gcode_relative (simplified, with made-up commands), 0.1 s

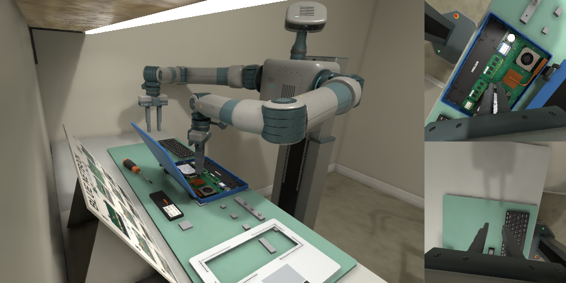R 547 -390 101, 0 0 -100, -100 2 0, 38. L 514 -10 41, 0 0 -100, 75 66 0, 8. Base. Camera 955 700 462, -54 -77 -34, -83 55 6

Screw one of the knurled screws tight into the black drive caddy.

T2 G91 G1 X-0.1 Y0.0 Z0.0 A0.2 B-0.4 C-12.2 S0.3
